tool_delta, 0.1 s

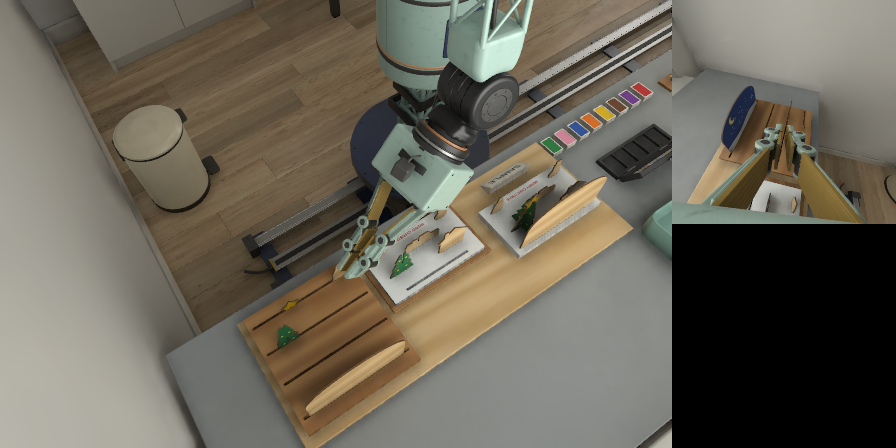R -34 781 383, -56 70 -44, -62 -1 78, 7. Camera 965, -7 86 51, 100 8 0

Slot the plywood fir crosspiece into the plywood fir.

R542507541506502495502
